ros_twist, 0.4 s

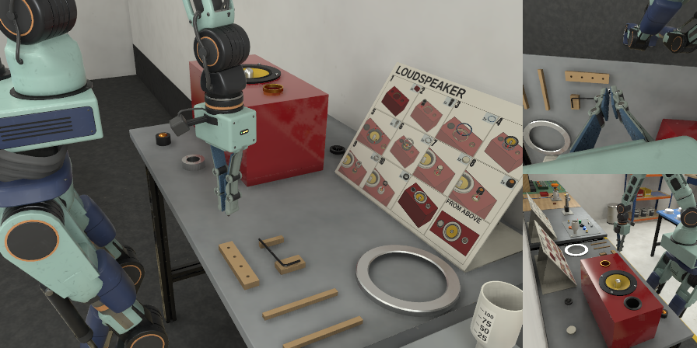R 280 -286 100, 0 0 -100, -33 95 -1, 6. Base. Camera 16 -979 549, 38 80 -47, 90 -43 0

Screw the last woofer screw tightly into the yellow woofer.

twist: {linear: {x: 0.066, y: 0.138, z: 0.134}, angular: {x: -0.01, y: -0.01, z: 1.22}}
gripper: {position: 0.000}
cmd_vel: {linear: {x: 0.000, y: 0.000}, angular: {z: 0.000}}
